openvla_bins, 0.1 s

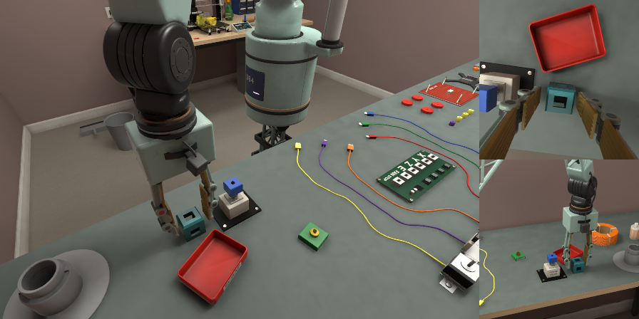R -109 126 532, 1 76 64, -84 36 -41, 70. Camera 487, -1 -77 -64

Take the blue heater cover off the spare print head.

128 123 124 128 128 128 101
